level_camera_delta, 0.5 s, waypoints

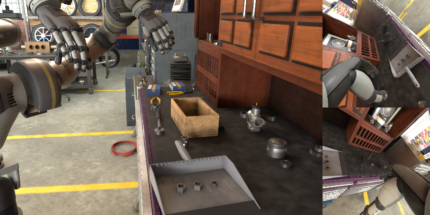R -185 95 572, 0 100 0, 78 0 -63, 81, tips 13 -10 103, 18 89 104, 3 90 105, -11 90 102, -24 88 86. L -6 101 867, 32 93 17, -44 -1 90, 42, tips 13 -14 104, 18 -68 105, 3 -69 105, -10 -69 102, -23 -70 92. Camera 467, 0 32 95, 100 0 0

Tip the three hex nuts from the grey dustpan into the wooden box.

R500500500 L533539458523558473501t499503500i500500500m500502500r500501500l500501500
